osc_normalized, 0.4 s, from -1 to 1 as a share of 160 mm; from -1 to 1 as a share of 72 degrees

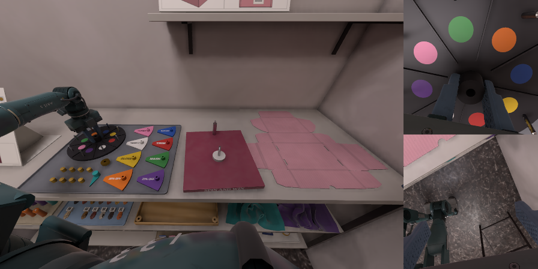R 353 -398 1052, 0 0 -100, 0 -100 0, 110. L 436 633 881, 0 0 -100, 99 -13 0, 29. Base. Head 16 40. Camera 111 23 1300, 74 21 -64, 27 -96 0

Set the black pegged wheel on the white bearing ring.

[0.000, 0.000, 0.000, 0.000, 0.000, 0.000, -1.00, 0.011, -0.118, 0.266, 0.000, 0.000, 0.000, 1.00, 0.000, 0.000, 0.000, 0.000, 0.000]
